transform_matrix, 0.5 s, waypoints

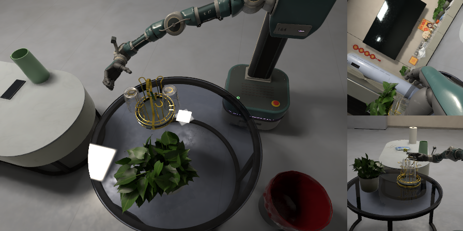R 438 -675 179, 61 77 18, 79 -62 -2, 90, tips 16 -6 124, 21 99 125, 4 99 125, -13 100 122, -28 99 105. Camera 971 -234 808, -51 -20 -83, -26 96 -7
matrix: -0.096 0.787 0.610 0.438 -0.148 -0.617 0.773 -0.675 0.984 -0.016 0.176 0.179; gripper: 0.090; thumb: 0.016 -0.006 0.124; index: 0.021 0.099 0.125; middle: 0.004 0.099 0.125; ring: -0.013 0.100 0.122; little: -0.028 0.099 0.105

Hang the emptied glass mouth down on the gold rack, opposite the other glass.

matrix: -0.098 0.787 0.609 0.433 -0.150 -0.617 0.773 -0.682 0.984 -0.016 0.178 0.198; gripper: 0.091; thumb: 0.015 -0.006 0.124; middle: 0.004 0.100 0.126
